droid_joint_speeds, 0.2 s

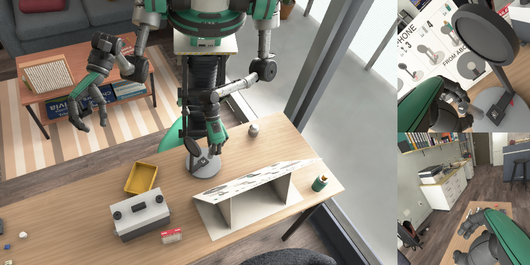R joints 47 13 6 102 -4 -90 70, 622 -348 495, 69 30 -66, 41 -91 1, 27, tips 15 26 125, 24 67 126, 7 68 126, -10 40 66, -21 39 59. L joints 25 9 -52 95 -11 -90 69, 457 8 117, 0 -1 -100, -94 -33 0, 18, tips 16 -31 124, 24 -65 125, 7 -63 125, -10 -43 56, -22 -42 51. Torso joints 364. Base. Camera 1107 -125 1109, -59 7 -80, 5 100 4

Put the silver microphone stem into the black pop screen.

[0.00, 0.00, -0.01, 0.01, -0.01, -0.01, 0.00, 0.71, 0.000, 0.000, 0.000, 0.000, 0.000, 0.000, 0.000, 0.000, 0.000, 0.000, 0.000, 0.000, 0.000, 0.000, 0.000, 0.08, -0.31, -0.08, -0.37, -0.14, 0.01, 0.15, 0.97, 0.000, 0.000, 0.000, 0.000, 0.000, 0.000, 0.000, 0.000, 0.000, 0.000, 0.000, 0.000, 0.000, 0.000, 0.000, 0.000, 0.000, 0.000, 0.00]
